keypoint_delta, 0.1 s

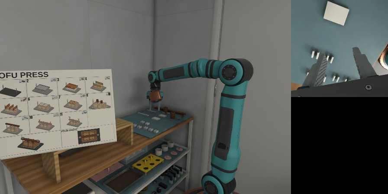R 68 376 1295, -1 100 0, 99 1 -13, 50. Base. Camera 489, 0 22 98, 100 -1 0

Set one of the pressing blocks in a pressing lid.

R556512537503501504503500499 B500500500
